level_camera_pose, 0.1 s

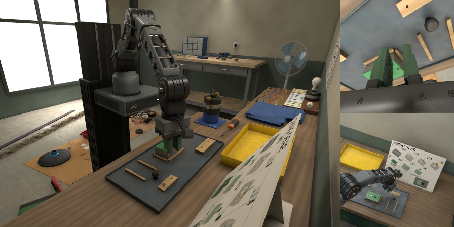R 13 330 546, 0 100 0, -84 0 -54, 18. Base. Camera 432, 1 37 93, 100 -2 0
R503583387500600500416500446018 B500500500

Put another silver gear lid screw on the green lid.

R501586374500600500416500446018
